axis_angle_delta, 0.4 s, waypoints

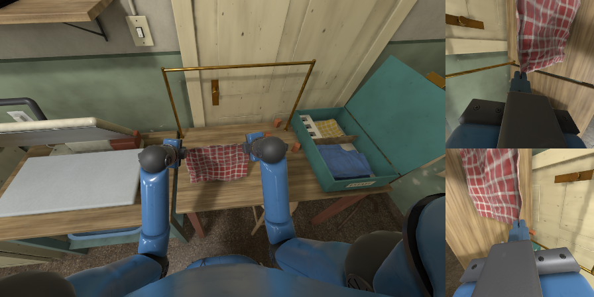R 530 -149 283, 68 10 -73, 72 11 69, 2. L 530 113 283, 67 -15 -72, -70 16 -69, 2. Base. Head -6 53. Camera 104 -7 829, 60 -6 -79, -10 -100 0

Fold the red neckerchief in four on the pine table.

right position: 3.3 -0.2 -1.7; rotation: -0.41 0.86 -0.31 0.7; gripper: 0.0
left position: 3.5 0.1 -1.5; rotation: 0.36 0.83 0.42 0.5; gripper: 0.0
base: 0.0 0.0 0.0
head: 0.3 0.0
